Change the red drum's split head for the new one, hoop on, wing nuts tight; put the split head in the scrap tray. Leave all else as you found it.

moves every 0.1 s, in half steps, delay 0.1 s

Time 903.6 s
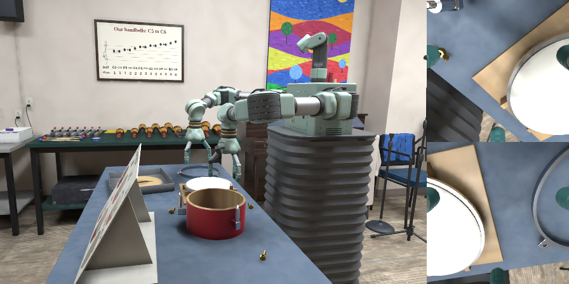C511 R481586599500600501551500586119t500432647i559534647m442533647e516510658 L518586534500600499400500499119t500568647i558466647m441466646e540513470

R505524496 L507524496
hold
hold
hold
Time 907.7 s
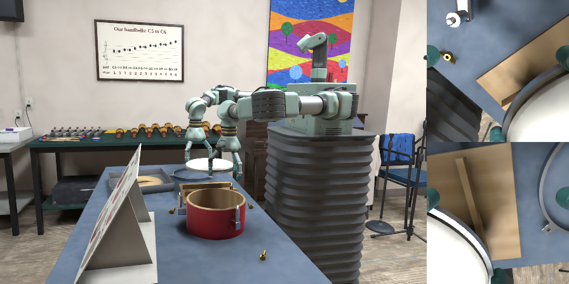C511 R482579584499600500547500588119t500432647i559534647m442534647e512507647 L517579528500600499400500496119t500567647i558466647m442465647e544510464

R537434341500510500500 L504432340502514499500
R539456334499510498500m495497499 L505454332500514500500t500504500m496505499
R539472331499510498500 L505472329501514502500
R540488330499510498500m494497499 L505490329501514502500
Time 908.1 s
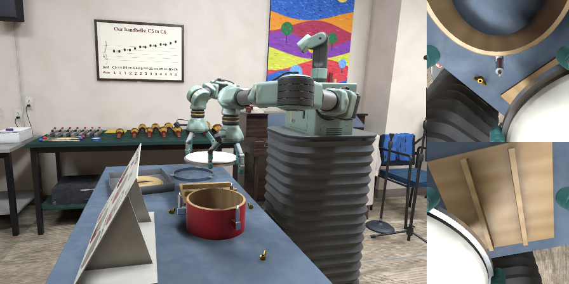C511 R486568561499600501553500585119t500432646i559534647m442534647e510501627 L517568503501600500400501502119t500568646i558466647m442466647e559501448

R540502330497510500500 L505504329501516502500m495504499
R540520333497510500500m494498499 L505518332498516501500
R540534338497510500500 L503530339498514501500m494504499
R535546364497508500500 L504544367498512501500
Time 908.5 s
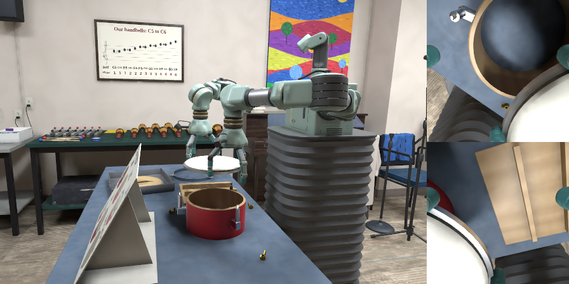C511 R490568536500600501559499581119t500432646i559534647m442534646e512502602 L517568476500600500400500509119t500569647i558466647m442466647e576502436

R530552394 L503550400500510500500t500502499
R522538433497502500500 L503538442m494504499
R515522466 L500520476
Rt500495499 Lm493504500
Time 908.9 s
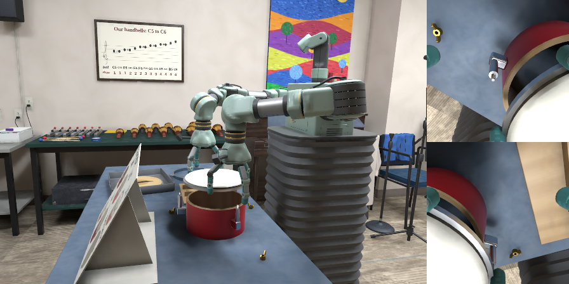C511 R493575517500600501562499578119t500432646i559534647m441534646e518508583 L517576456501600500401501513119t500568646i558466647m442466646e583505432

Rm494498499
R509496495 Lt500503500
Lm494505499
R508500493 L501500507
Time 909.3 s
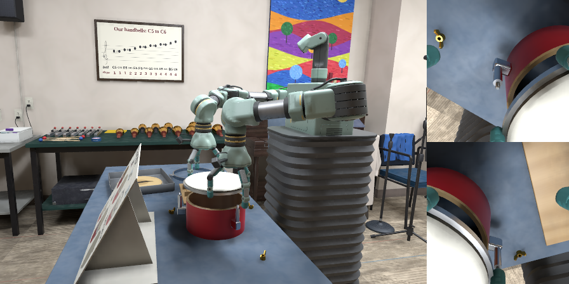C511 R493577516500600500563500578120t500432646i559534647m442534646e518509582 L517577455501600500401501514119t500568646i558466647m441465647e583506432

R508520493498496501500t500496500 L501520507
R506544495m493498500 L501542510500498500500
R506560495 L502560511
R507566496499496498500t500497499 L502564511
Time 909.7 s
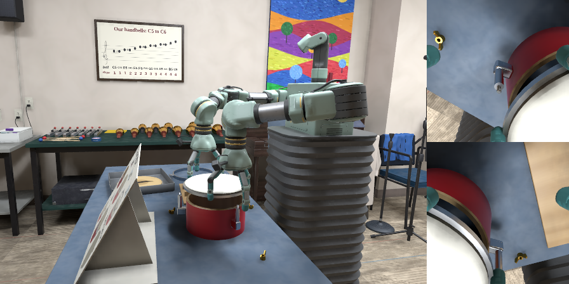C511 R493579516499600500562500578120t500431647i559534647m441534647e519511581 L518580454501600500401501514119t500568647i558466647m441466647e583507432

R507556496m495497499 L501556510
R510544496t500502500i497498500m501497500 L501542510
R509528495t500507501i492495501m508495501 L499528508
R510518496t500511501i487493501m513492501 L499516508m495504499
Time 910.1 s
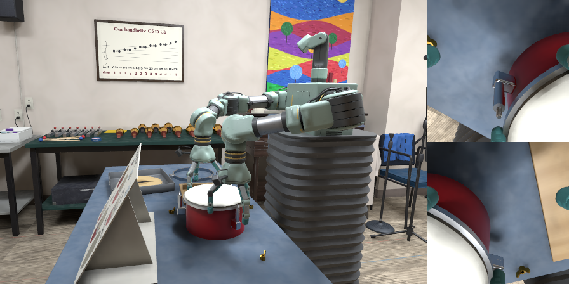C511 R492589516500600501562499579121t500431647i558533647m440535647e519518580 L518590455501600499401501513120t500568647i558466647m441466647e582512432

Rt500508501i491495501m510492502 L498508510
R509504498t500503500i498499500m505494500
R509500498t500499500i504502500m499497500 L498498507
Rt500498500i506504500m497498500 Lm496505499
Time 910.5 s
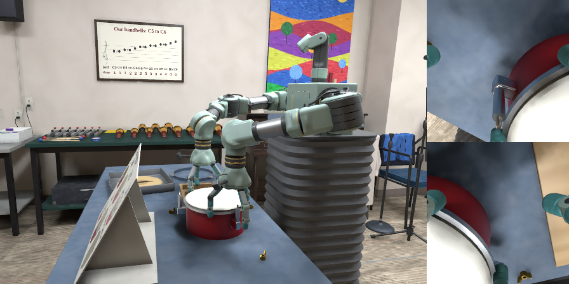C511 R493592516500600500562500579103t500438648i548528648m450533648e520519580 L518592455501600500401501514121t500569647i558466647m441466647e582513433

Rt500498500i506503500m496498500
Ri504503499m495498499 Lt500501500
Rt500497499i504502499m495499499 Lt500500499
R507498502m495499499 L501496502
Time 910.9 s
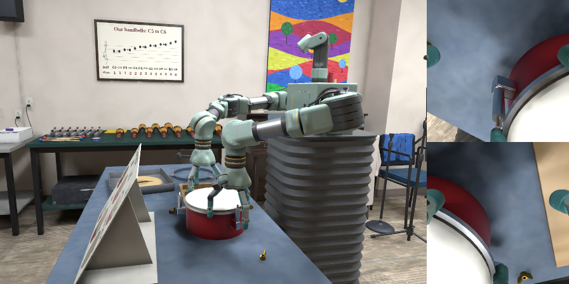C511 R493592516500600500562500579109t500436647i554531648m449534648e520519580 L518592455501600500401501514120t500569647i558466647m441466646e582513433

R505498509m495499500 L505496496
R500496518m495499500 L508496488
R497490524i501501500 L511490482t500499501
R496460522t500499500 L508458485m498503500
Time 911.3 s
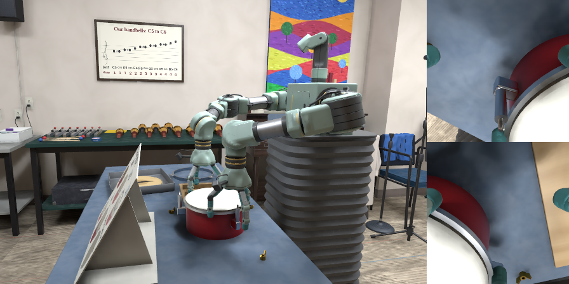C511 R493592516500600500561500579115t500434647i557532647m445533647e519519581 L518593454501600500401501514121t500569646i558466647m439468646e582513432

R494428524t500498500i502501499m498501499 L506426500m501499501e509464498
R489416555500496500500e473452555 L501414550498496501500m503496501e491458505
R479424598500492500500t500499500 L499424602498492501500m504496501e460464519
R469448638500490500500i501501500 L495448647499490498500e434478531
